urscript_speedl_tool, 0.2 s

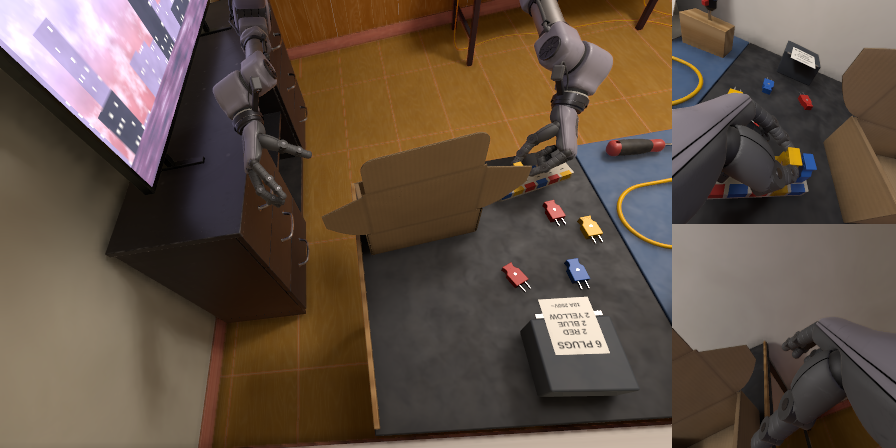R -197 516 454, 77 53 -37, -41 -3 -91, 96, tips 15 -12 123, 26 105 124, 5 106 125, -16 106 122, -40 102 103. L 274 631 489, -79 57 -20, -36 -18 91, 6, tips 15 -32 124, 22 -60 125, 5 -45 62, -12 -43 56, -28 -40 51. Base. Camera 700, -17 83 53, 98 20 0

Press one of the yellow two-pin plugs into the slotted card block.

speedl(in_tool([0.000, 0.000, 0.000, 0.00, 0.00, 0.00]), a=5) # right
rq_move(0) # right
set_thumb([0.000, 0.000, 0.000]) # right
set_index([0.000, 0.000, 0.000]) # right
set_middle([0.000, 0.000, 0.000]) # right
set_ring([0.000, 0.000, 0.000]) # right
set_little([0.000, 0.000, 0.000]) # right
speedl(in_tool([-0.002, -0.002, 0.002, 0.00, 0.00, 0.00]), a=5) # left
rq_move(255) # left
set_thumb([0.000, 0.000, 0.000]) # left
set_index([0.000, 0.000, 0.000]) # left
set_middle([0.000, 0.000, 0.000]) # left
set_ring([0.000, 0.000, 0.000]) # left
set_little([0.000, 0.000, 0.000]) # left
set_base([0.000, 0.000, 0.00])
